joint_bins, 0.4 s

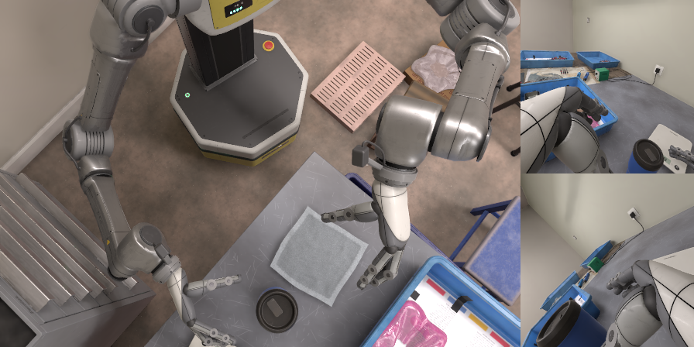R joints 5 42 12 94 -103 30 -131, 665 -411 142, 63 75 -20, 77 -64 0, 104, tips 9 -10 133, 25 112 135, 7 113 135, -11 113 131. L joints 83 25 -44 80 -121 67 -101, 677 -178 328, 0 -66 -75, -100 3 -3, 104, tips 9 10 133, 25 -112 135, 7 -113 135, -11 -113 131. Torso joints 591. Camera 609 -308 1017, -17 12 -98, 55 83 0

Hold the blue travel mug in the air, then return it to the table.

131 126 125 127 122 127 132 255 128 128 128 128 128 128 128 128 128 128 128 128 128 128 128 128 128 128 128 255 128 128 128 128 128 128 128 128 128 128 128 128 128
